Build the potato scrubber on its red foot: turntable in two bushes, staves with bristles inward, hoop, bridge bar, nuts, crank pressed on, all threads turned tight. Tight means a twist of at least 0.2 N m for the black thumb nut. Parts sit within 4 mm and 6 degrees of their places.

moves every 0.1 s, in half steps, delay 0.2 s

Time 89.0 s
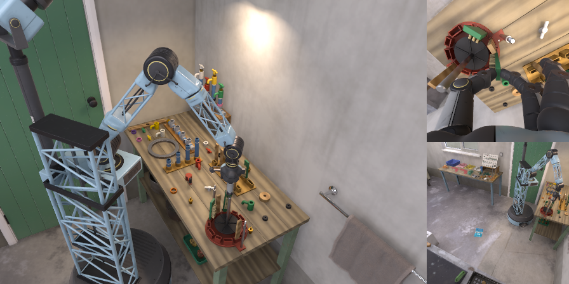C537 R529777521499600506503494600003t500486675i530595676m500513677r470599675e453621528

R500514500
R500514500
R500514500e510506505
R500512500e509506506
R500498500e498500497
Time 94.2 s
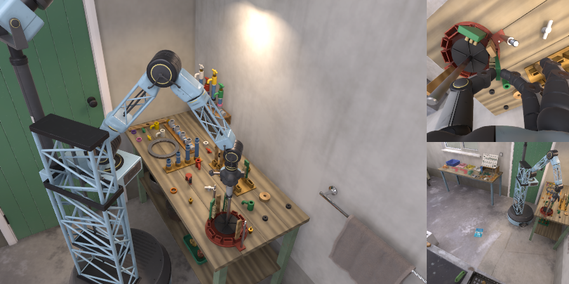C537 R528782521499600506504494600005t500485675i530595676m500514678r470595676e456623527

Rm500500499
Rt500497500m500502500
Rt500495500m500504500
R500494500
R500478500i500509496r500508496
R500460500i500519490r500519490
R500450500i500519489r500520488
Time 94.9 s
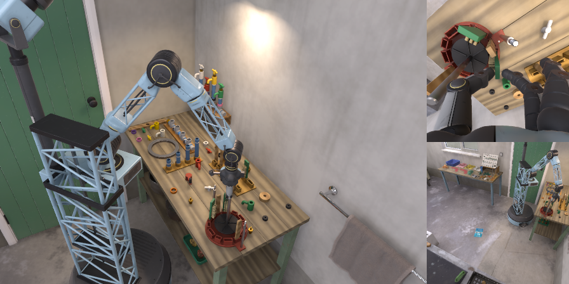C537 R528782521499600506504494600015t500480675i530595676m500519678r470595676e456623527

R500448500t500499500i500515490r500516489
R500448500i500510492r500511492
R500448500i500510492r500509492
R500446500i500507494r500506495
R500450500r500504497
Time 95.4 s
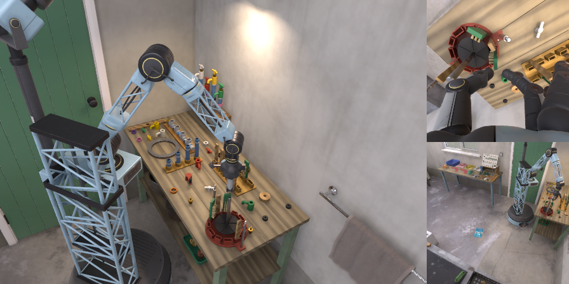C537 R528770521500600506504494600017t500479675i530618662m500519678r470620661e449618528

R500456500
R500468500500500500500i500503497
R500482500
hold
R500498500
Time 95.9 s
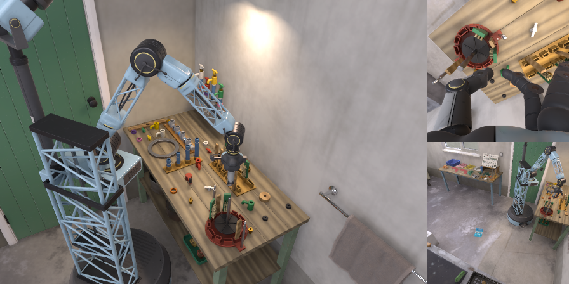C537 R528759521500600506504494600017t500479675i530622660m500519678r470625657e442614529

hold
hold
hold
R498482501
R498466504t500498500m500502500
R498466518500504500500
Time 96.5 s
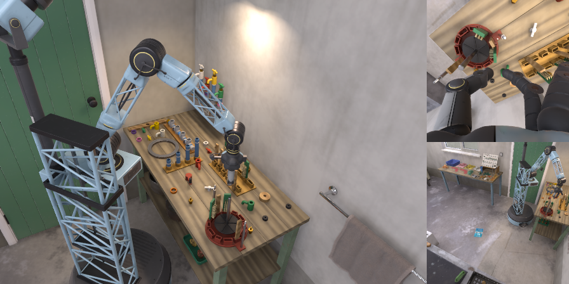C537 R528758521500600506504494600017t500479675i530622659m500519678r470625657e441614529

R496482538500510500500
R494502571500518500500
R488514596500522500500
R484520611500526500500
R486522614502528499500
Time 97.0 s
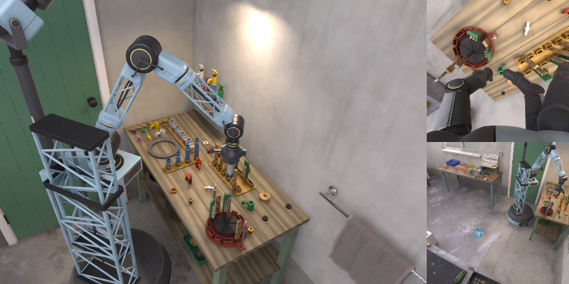C537 R528753528500600506510494599020t500477675i530622659m500521678r470625657e437612532

R487522616502528499500
R485522617502528499500
R487520616500526500500
R486520614501526502500
R487520616503528501500
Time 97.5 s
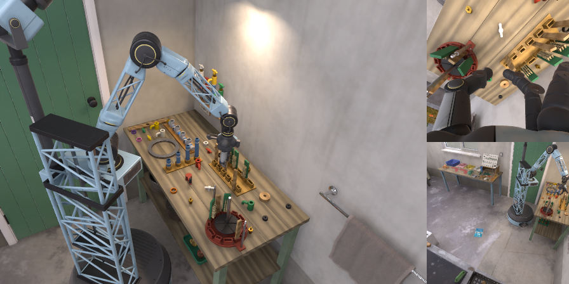C537 R524759557502600506533494594021t500477675i530622659m500521678r470625657e437612544

R487522616502528499500
R485522617502528499500
R484522615500526500500
R486520614502528499500
R487522616502528499500
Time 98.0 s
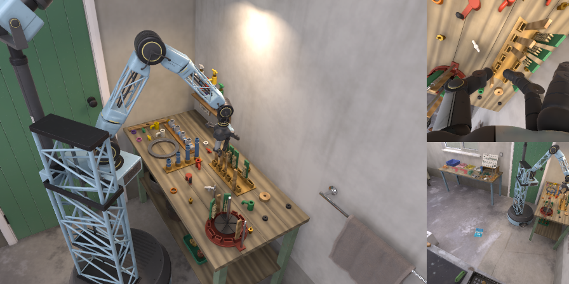C537 R521764586503600505555494583021t500477675i530622659m500521678r470625657e438615559

R487520616502528499500
R485522610500526500500
R489522590500520500500
R491526568502514499500
R497532535502508499500
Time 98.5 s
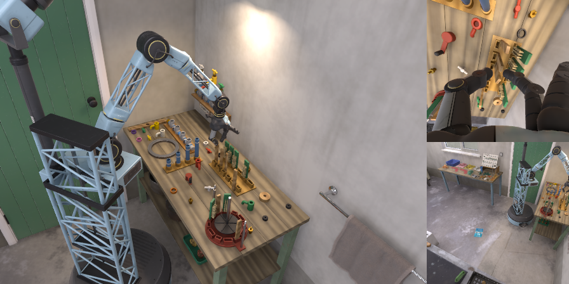C537 R518769614505600504574494567021t500477675i530622659m500521678r470625657e438621576

R499534513
R500524500
R499512498
hold
hold
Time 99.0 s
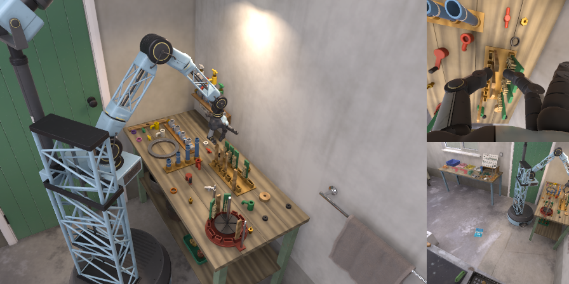C537 R517777623505600504578494562021t500477675i530622659m500521678r470625657e440626584

hold
R498516501500510500500
R497532502500516500500
R497540502500514500500
R500532500t500501500i500503498m500498500
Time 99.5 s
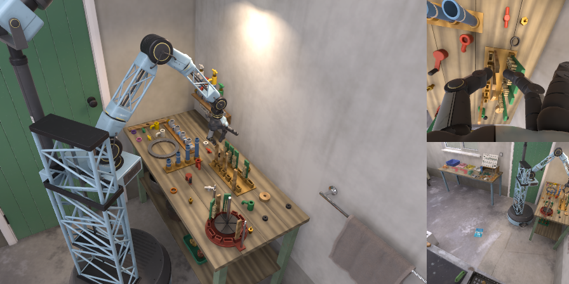C537 R516779623505600504581493559021t500477675i530622659m500521678r470625657e440626584

R499520498t500504500m500495500
R500512500
Rt500504500m500495500
R500502500t500504500m500495500
Rt500504500m500495500
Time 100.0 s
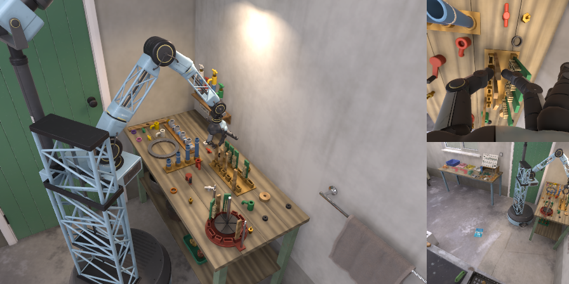C537 R516785624506600504583493556014t500480675i530624657m500517678r470625657e443629587

Rt500504501m500495500
Rt500499500m500498499
Rt500509496i500496503m500483492r500498502
Rt500520490i500493506m500468482r500495505
Rt500527486i500492506m500460475r500492507
Ri500492506r500492507
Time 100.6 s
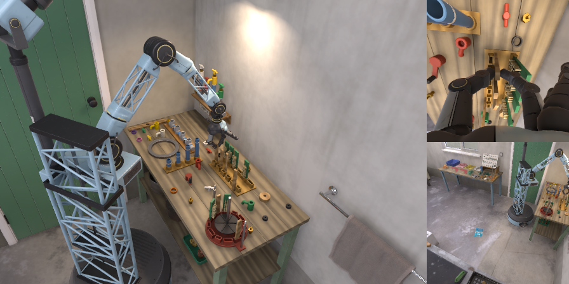C537 R516785624506600504583493556006t500483676i530624658m500512678r470624657e443629587

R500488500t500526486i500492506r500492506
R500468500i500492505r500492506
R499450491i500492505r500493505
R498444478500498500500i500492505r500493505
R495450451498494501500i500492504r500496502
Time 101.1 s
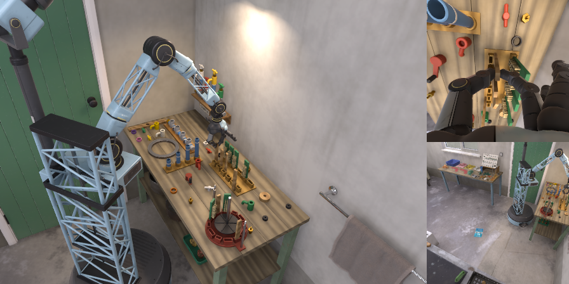C537 R516783624506600504583493556003t500484675i530612667m500511677r470613667e442628587

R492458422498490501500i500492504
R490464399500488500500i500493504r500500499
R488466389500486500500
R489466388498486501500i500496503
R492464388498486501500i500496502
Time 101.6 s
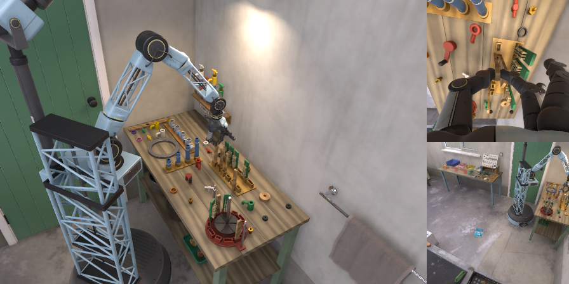C537 R515771609506600504579493560003t500485674i530600673m500511677r470602674e436619575

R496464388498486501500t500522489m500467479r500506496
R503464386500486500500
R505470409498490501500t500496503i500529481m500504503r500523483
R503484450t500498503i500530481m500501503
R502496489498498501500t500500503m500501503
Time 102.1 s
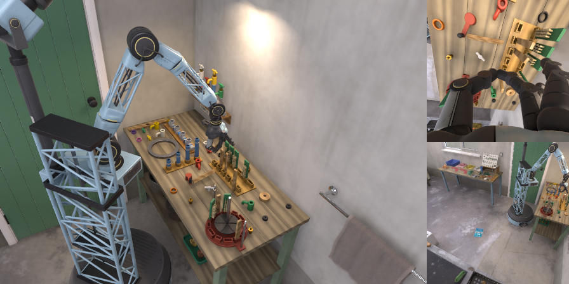C537 R513762581505600505571493570000t500489673i530595676m500505675r470602674e430611557

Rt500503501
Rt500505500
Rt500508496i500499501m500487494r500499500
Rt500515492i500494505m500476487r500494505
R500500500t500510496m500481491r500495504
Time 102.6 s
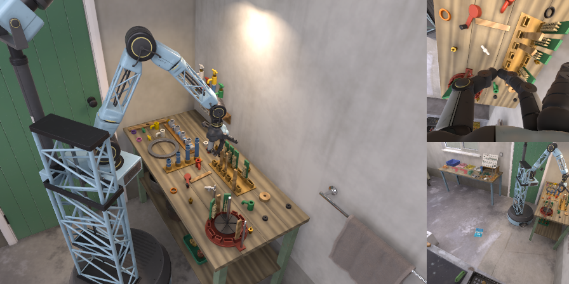C537 R514760575505600505569493572000t500487676i530625657m500508679r470624657e429610554

Rt500492504i500498502m500506503r500499501
Rt500455510i500503498m500538509r500503498
Rt500434506i500505496m500567506r500505496
Rt500433498m500572498
Rt500458494m500549493
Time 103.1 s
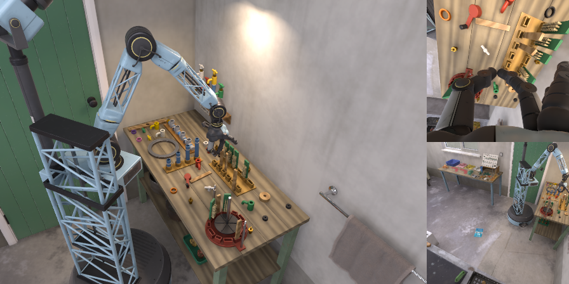C537 R514760575505600504569494572012t500479680i530621660m500515682r470621660e429610554

Rt500473492m500527492
Rt500485494i500501499m500511495
Rt500489495
R497502499500496500500t500499497m500498499
R492506503499490498500t500505499m500494500
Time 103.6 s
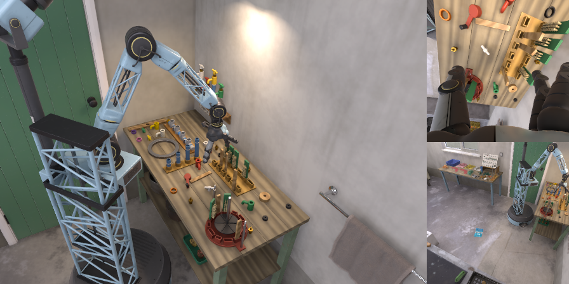C537 R514760575505600504570494572152t500412678i530624657m500589679r470625657e429610554

R489510505501484497500t500509500m500491500
R487512506501482497500t500510500m500490500
R484514505501478497500t500510499m500490499
R481518508498470497500t500508499m500489499
R479520511500464496500t500507500m500489500
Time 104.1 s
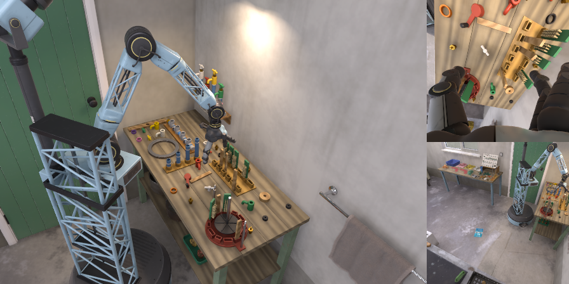C537 R512762576506600505563493578140t500417677i530625657m500580679r470625657e429610554

R476522511500464496500t500506500m500489500
R475524509500464496500t500507500m500489500
R476524511500464496500t500507499m500489500
R474524512501462494500t500508499m500489500
R475524509501462494500t500508499m500489500
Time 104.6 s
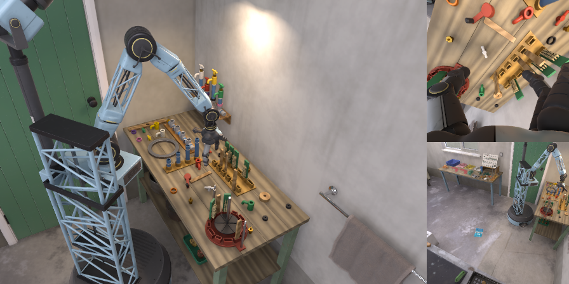C537 R507767578507600506537492592112t500428676i530625657m500563678r470625657e430610552

R475524509501462494500t500509500m500488498
R476524511501462494500t500509500m500488492
R476524511502462496500t500510500m500488488
R475524509502464496500t500510500m500489485
R475524509502464496500t500509500m500490489
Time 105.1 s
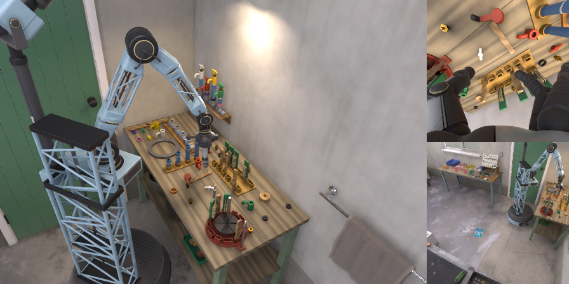C537 R500773581509599509504490599082t500439676i530625657m500545675r470625657e432610550

R476524511502462496500t500510496m500491494
R475526509504462495500t500510490m500497498
R478528510505462497500t500511486m500496500
R478532510505464497500t500511486m500496500
R478536510503464498500t500510490
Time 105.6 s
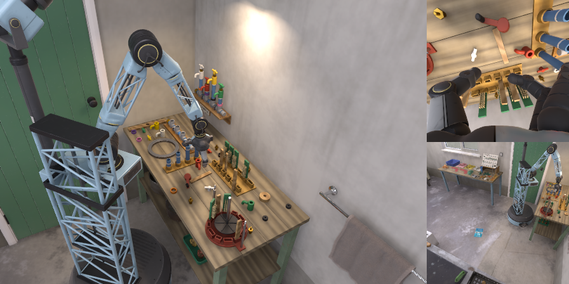C537 R494780584509599514471489595052t500454672i530625657m500530660r470625657e436612545

R477540508503466498500t500508495
R481546508503472498500t500507499
R487550506503478498500t500496504i500499501m500496498r500499500
R487554506503482498500t500504500i500496504m500487495r500497503
R491556504502486499500t500503500i500499500m500501501r500501499
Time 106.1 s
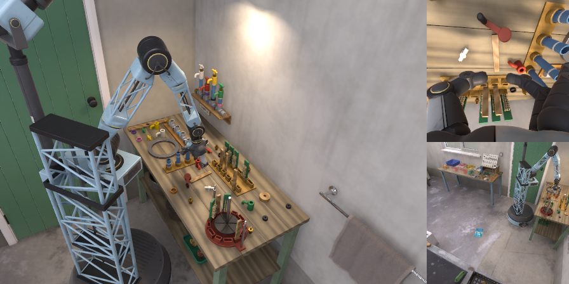C537 R489789586506598520444487582034t500469657i530625657m500526660r470625657e446617540

R493556500500490500500i500501499m500504502
R498554501500496500500r500501499
R498554501i500503497
R500548500i500504497r500502498
R500538500
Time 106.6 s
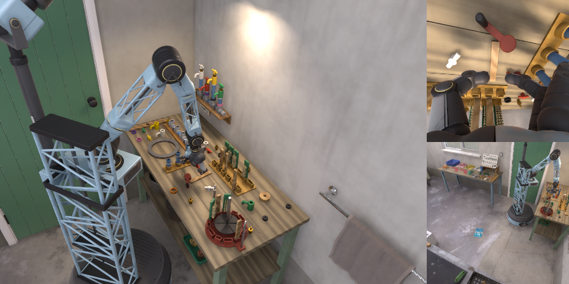C537 R487803587504598521435486575030t500471658i530622660m500525660r470623658e459626541

R500526500i500503497
R499522498
R500518500
hold
R500502500
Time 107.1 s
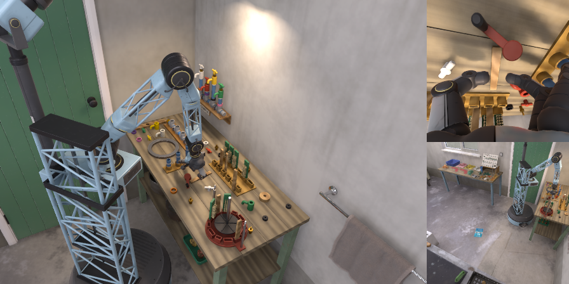C537 R487812587504598521436486575030t500472658i530625657m500526660r470623659e467633544

hold
hold
hold
R497510499499502498500
R496524500499504498500
R496534500499504498500
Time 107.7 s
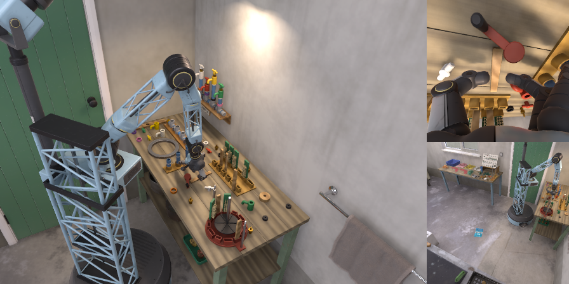C537 R487813587505598521436487575030t500472658i530625657m500526660r470623659e468634544

R497534499499504498500
R499530498
R498526501
R500516500
hold
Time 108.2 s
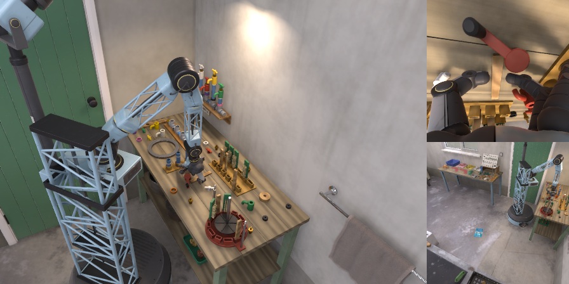C537 R486821587506598520438488577030t500472658i530625657m500526660r470623659e473640549

hold
hold
hold
R500502500
R500506500
R500510500
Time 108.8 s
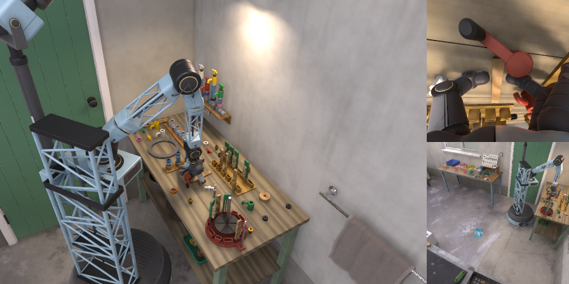C537 R486823587507598520438488577030t500472658i530625657m500526660r470623659e474642550

R500500500
Rt500499501
hold
hold
hold
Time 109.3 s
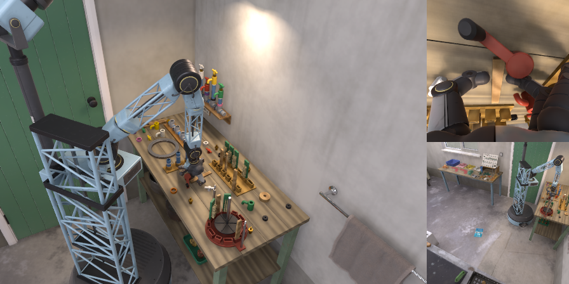C537 R486823587507598520438488577030t500472658i530625657m500526660r470623659e474642551

hold
Rr500502498
Rt500504500m500496500
Rt500505500m500495500
Rm500495500
Rt500504500m500495500
Rm500495500
Rt500503500m500495500
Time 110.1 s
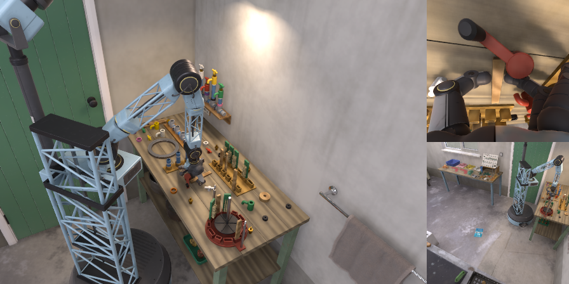C537 R486823587507598520438488577022t500476658i530625657m500522660r470622659e474642550

Rt500499500m500499500
Rt500501498i500497503m500496497r500501499
Rt500504497i500493506m500491495r500497502
Rt500506496m500489494r500493505
Rt500503498i500492506m500495498r500493505
Rt500503499i500492506m500496499r500498501
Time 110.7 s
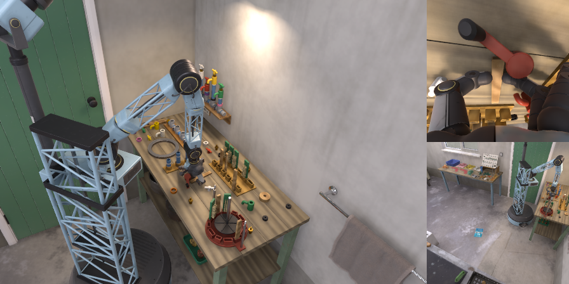C537 R486823587507598520438488577016t500477657i530623659m500517659r470620661e474642550

Rt500504499i500492506m500495499
Ri500492505
Rt500503499i500496503m500497499r500507495
hold
Ri500502499r500508494
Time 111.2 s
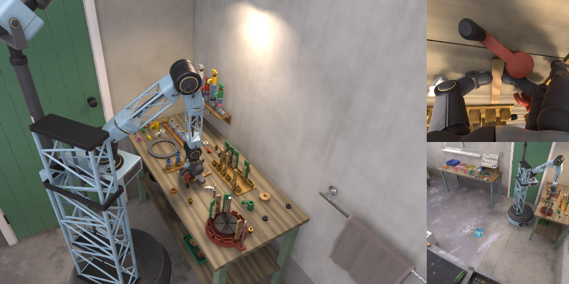C537 R486823587507598520438488577016t500478658i530610668m500517659r470608670e474642550

hold
Ri500503498r500506496
R501498502
R508490502
R514476503
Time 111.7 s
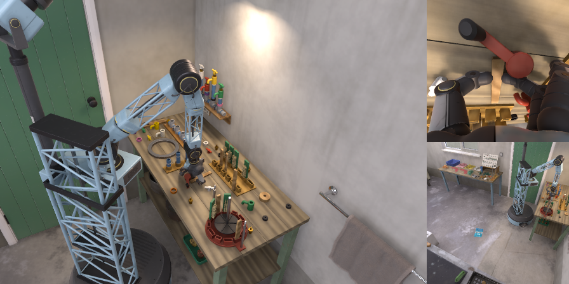C537 R486823587506598520438488577016t500478658i530611668m500517659r470614666e474642550

R513456501t500504498i500501499m500495498r500498501
R510438501m500494497r500496502
R506420498t500505498i500499501m500493497r500495504
R504408495499504503500i500496503m500492497r500492505
R496404483495514508500m500491496r500492505
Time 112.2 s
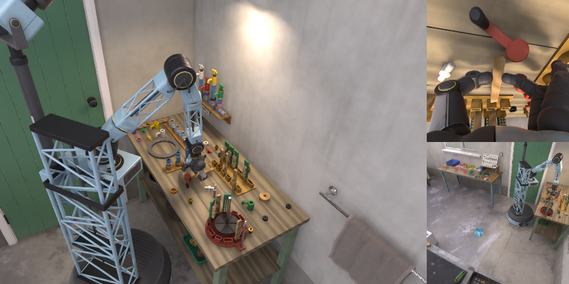C537 R489813587507598520438488577016t500478658i530612667m500517660r470614666e469636548

R490406470493526512500t500506497i500498501m500490495r500496503
R485418455490538518500t500507497i500498501m500489495r500494503
R481430441488548522500i500497502m500488494e425452498
R479442435490554525500t500508496i500495503r500496502e438462500
R478448436491554527500i500495503r500494503e450472492
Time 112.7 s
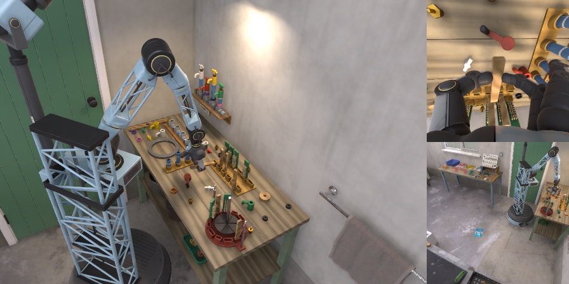C537 R487791580501599515455488589015t500478658i530608670m500517660r470604672e448618541

R478452433494554528500r500494503
R479454430495554529500i500496502
R479452430500554529500
R480452432502554529500i500497502r500498501
R480454429504554528500i500497501
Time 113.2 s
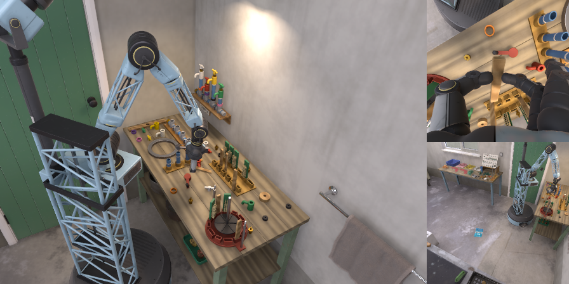C537 R481778563485598513503488599015t500478658i530602673m500517660r470597675e435611538

R482458428506554527500
R484464424509552528500
R489468421513552527500i500497501r500499500
R494474418515552526500
R499480415518552524500
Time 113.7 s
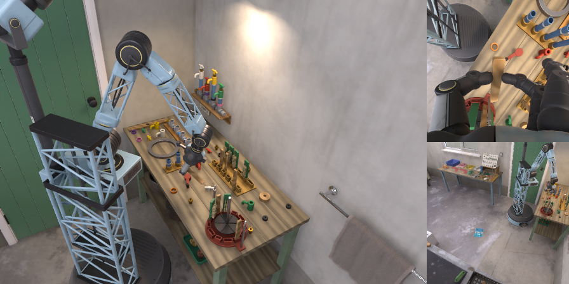C537 R476767546472592528550489586015t500478658i530598675m500517660r470595676e429608529

R503488412520552523500
R508496409522550524500
R513502406526550521500
R517508401526550519500
R520512399529550515500
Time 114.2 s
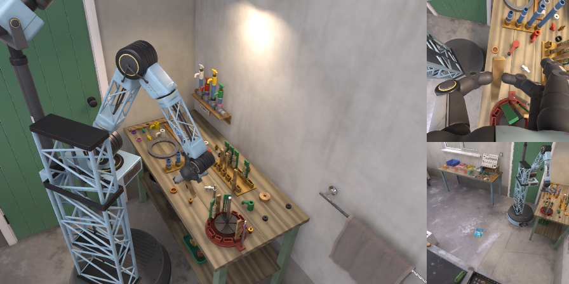C537 R476762525474579556584491553015t500478658i530596676m500517660r470594676e434611515

R521516400529550512500
R524518401533550510500e554562417
R528520403533550507500e565570432
R538524408534550504500e572580439
R548528412532550501500e560584430
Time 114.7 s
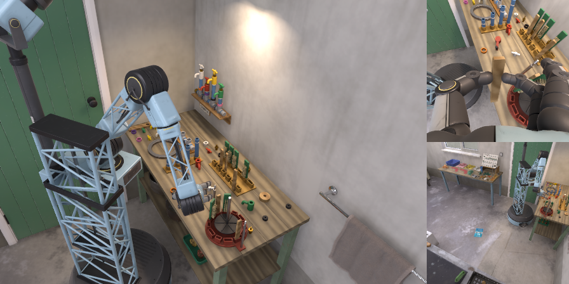C537 R482765500496558581599493510015t500478658i530596676m500517660r470594676e445624493

R558532417532550498500e558592431
R569534422531548497500e551592431
R577538431529548493500e537592428
R581540441528546491500
R575538458524540489500
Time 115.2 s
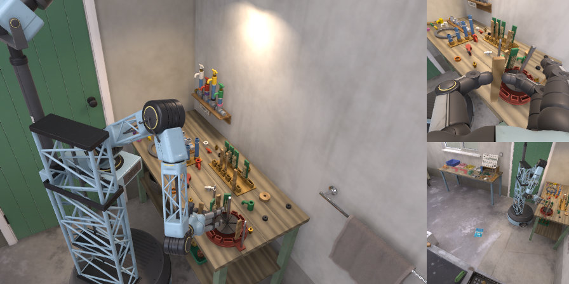C537 R497772479532535588594497467015t500478658i530596676m500517660r470594676e461645476

R569536477519532492500
R555534507511520495500e531546497
R540530532505510497500e546534527
R531524544e542522535
R522518538
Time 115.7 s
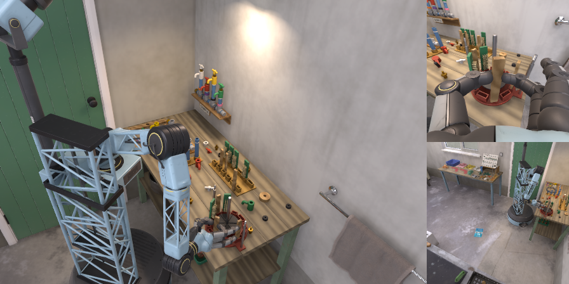C537 R514781472556518581582499443015t500478658i530596676m500517660r470594676e466662464

R510510520500502500500
R504504509
hold
hold
hold
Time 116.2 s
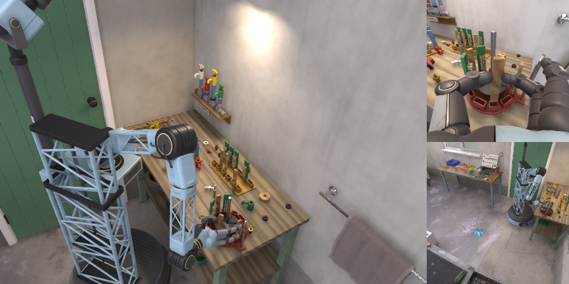C537 R518784478557518580581499442015t500478658i530596676m500517660r470594676e472666469

R498504504496508500500
R494508506493514500500
R494512506493514500500
R498512504496508500500
R499510503
hold
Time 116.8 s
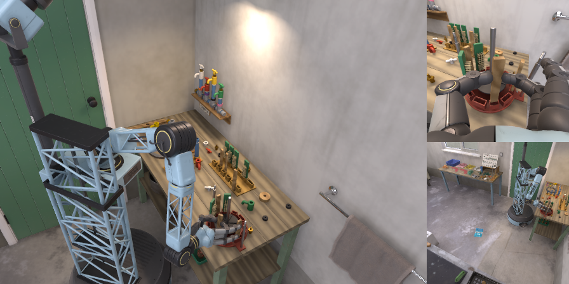C537 R517786479563521575577496436015t500478658i530596676m500517660r470594676e471664469

hold
hold
R500502500
R500506500t500507497i500499501m500487493
R499510498
R499512498
